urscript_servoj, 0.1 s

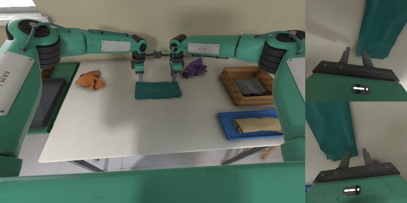R joints 93 25 -110 73 -81 72 -45, 705 -156 44, -1 1 -100, 100 1 -1, 40. L joints 98 8 -120 64 111 -67 -40, 710 37 46, 0 -1 -100, -100 -1 0, 38. Torso joints 570. Head -3 53. Camera 132 -4 572, 60 -3 -80, -5 -100 0
servoj([1.6255, 0.4298, -1.9250, 1.2684, -1.4125, 1.2652, -0.7770]) # right
rq_move(161) # right
servoj([1.7024, 0.1418, -2.1024, 1.1160, 1.9356, -1.1700, -0.6964]) # left
rq_move(166) # left
set_torso([0.570])
set_head([-0.0495, 0.9227])

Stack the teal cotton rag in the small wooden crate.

servoj([1.6350, 0.4311, -1.9210, 1.2671, -1.4056, 1.2771, -0.7814]) # right
servoj([1.7105, 0.1419, -2.0957, 1.1086, 1.9430, -1.1855, -0.7048]) # left
rq_move(159) # left
